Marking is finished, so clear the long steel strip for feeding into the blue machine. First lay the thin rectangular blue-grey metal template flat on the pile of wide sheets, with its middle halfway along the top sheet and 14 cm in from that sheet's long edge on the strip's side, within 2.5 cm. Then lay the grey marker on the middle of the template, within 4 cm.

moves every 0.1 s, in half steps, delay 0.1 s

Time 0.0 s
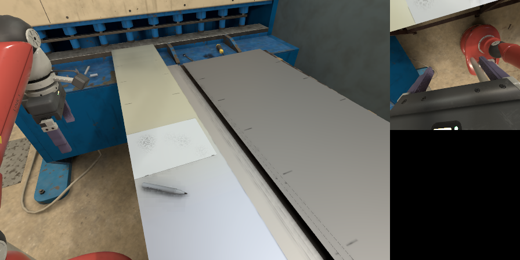C542 R420592349500600500534500406110e423578274

R500500498
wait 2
R501498498e486500501
Re482500500
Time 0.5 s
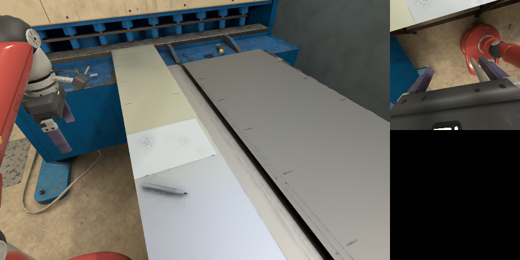C542 R420592349500600500535500406110e423578274

hold
Re490500500
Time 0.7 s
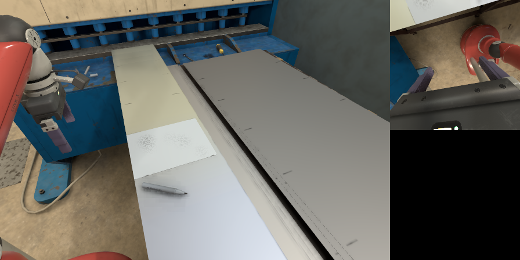C542 R420592349500600500534500406110e421577274

hold
hold
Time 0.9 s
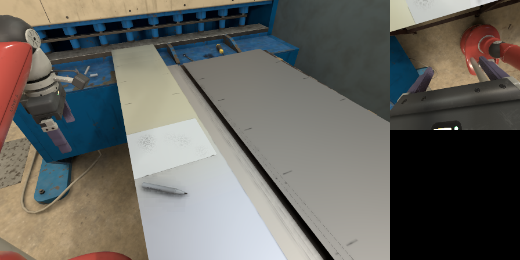C542 R420592349500600500535500406110e420577274

Re488500503
hold
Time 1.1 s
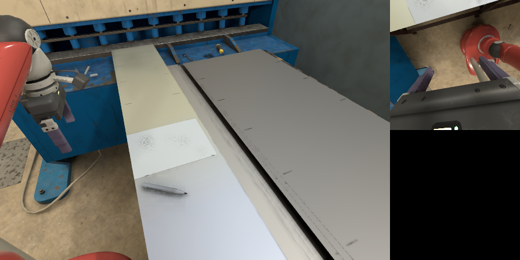C542 R420592349500600500535500406110e419577274

hold
Re490500502
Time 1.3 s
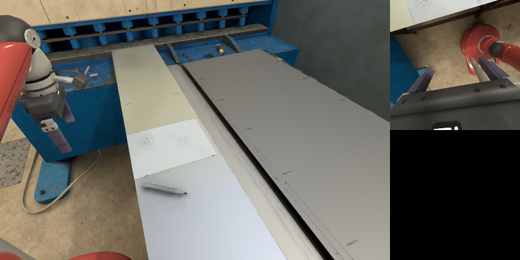C542 R420592349500600500534500406110e418577274

hold
hold
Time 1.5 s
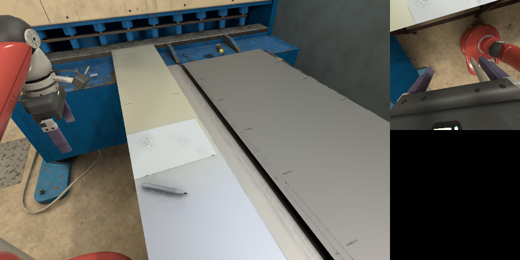C542 R420592349500600500535500406110e417577274

Re488500503
hold
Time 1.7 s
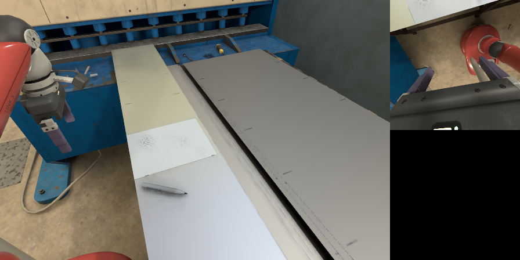C542 R420592349500600500534500406110e417577274

hold
Re490500502
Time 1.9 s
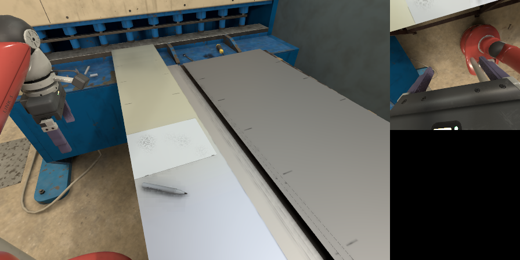C542 R420592349500600500534500406110e415577274

hold
Re488500503
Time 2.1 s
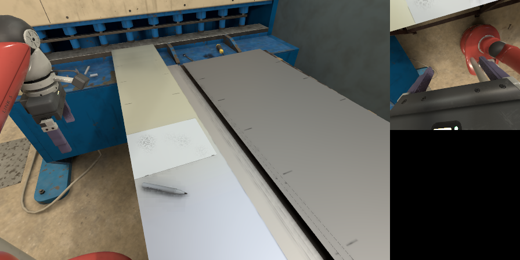C542 R420592349500600500535500406110e415577274

hold
Re488500503
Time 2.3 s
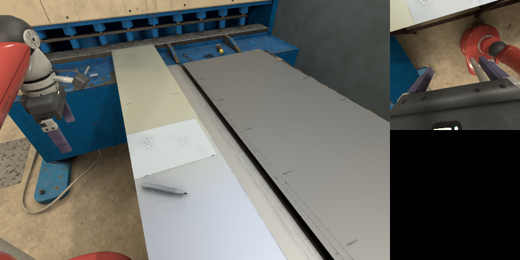C542 R420592349500600500535500406110e413577274

hold
Re488502503
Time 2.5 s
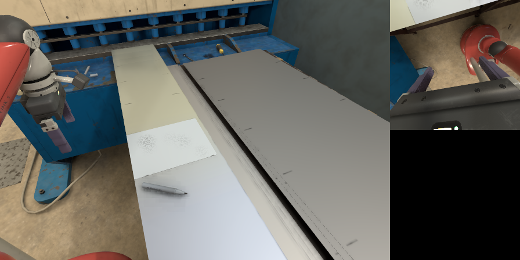C542 R420592349500600500535500406110e412577274

hold
Re485502506
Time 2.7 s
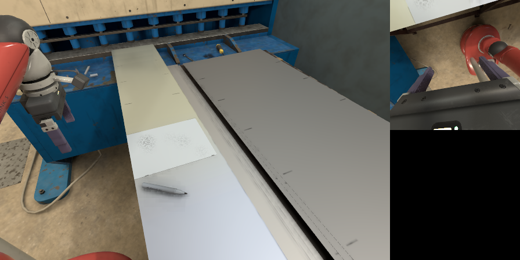C542 R420592349500600500535500406110e411577274

hold
R501500498500500500460e483502504
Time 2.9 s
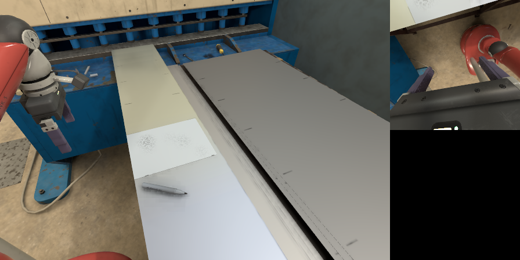C542 R420592349500600500535500406110e410578275

R503500497500496498460e487500505
R510500498496492493460
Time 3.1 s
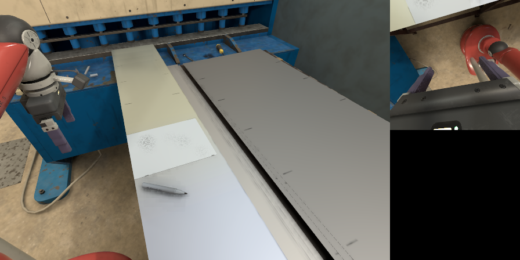C542 R420592349500600500535500406109e408578275

R518502498495482487460
R524502498494476483460
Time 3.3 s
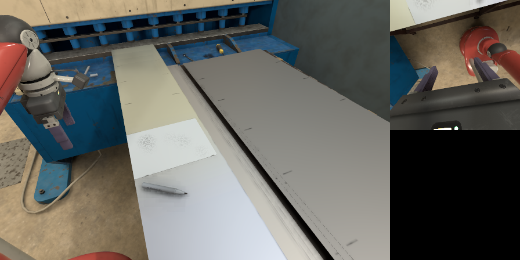C542 R421592349502600499537498407080e407578275

R526502498491472482500e500500508
R529502499491472480500e500500508
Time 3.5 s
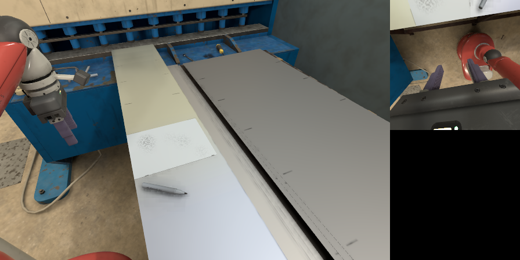C542 R423592349508600497545493411052e408578276

R531502499490472478500e501500506
R531502499490470478500e502500501
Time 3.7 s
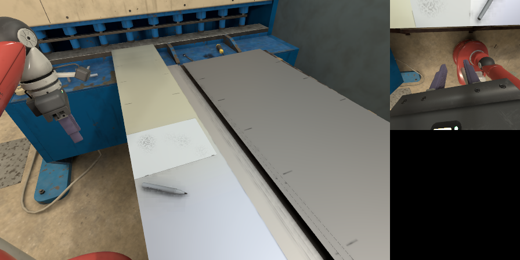C542 R426593349516599494553487416040e408578277

R531502501491472480500
R532502503491472480500
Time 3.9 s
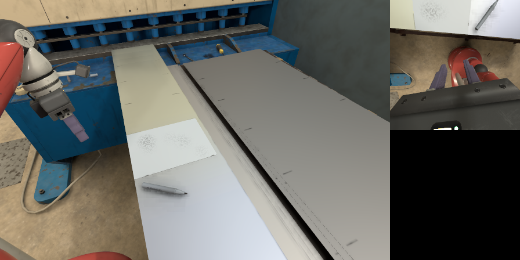C542 R429593349524597493560479423040e408578277

R532502503491472480500
R532500503491470480500
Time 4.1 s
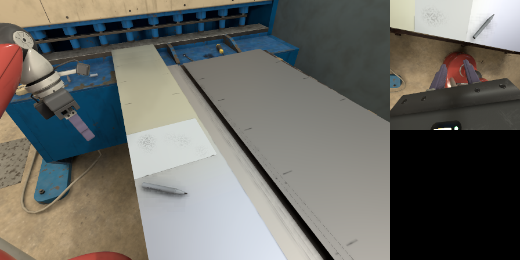C542 R433593349532594493566472430040e408578276

R532500504490470478500
R532502506490472478500
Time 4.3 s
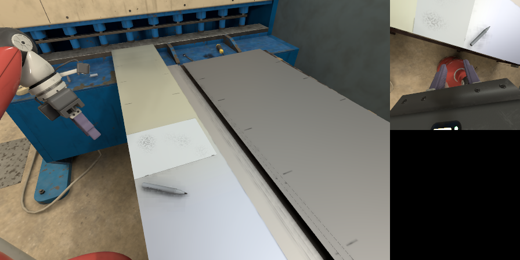C542 R436594350540592493571465439040e406578276

R532502506491472480500
R535500508491472480500
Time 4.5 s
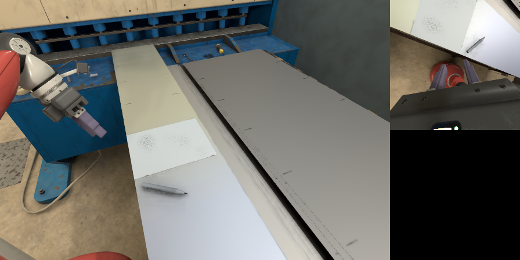C542 R439594351548588494574457448040e405578275

R535500508491470480500
R533502510491470480500
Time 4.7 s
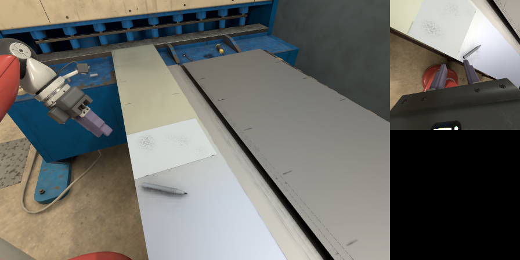C542 R443594352554584497575449458040e404578273

R534502512493472479500
R537502516493472479500
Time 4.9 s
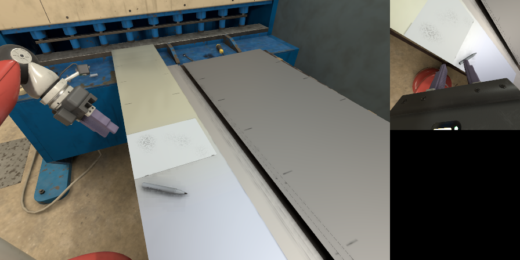C542 R446594353561580500575443468040e402578272

R537502518491472480500
R537502518491470480500
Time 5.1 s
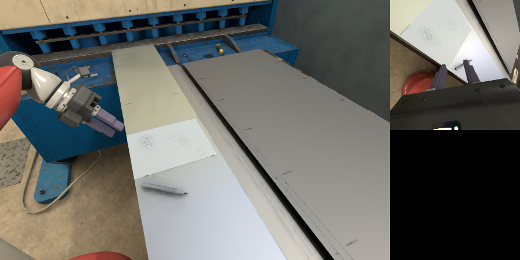C542 R450595355566575504574436477040e400579270

R540504521491470480500
R543504524490470478500
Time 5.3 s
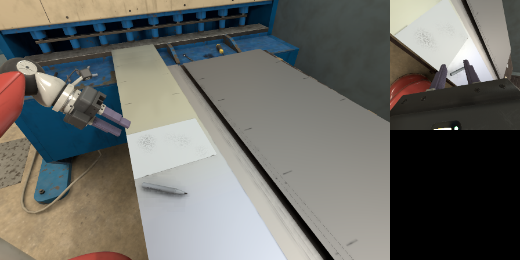C542 R454595357571570509571430488040e399579269

R545504532491472480500
R550506535493472479500
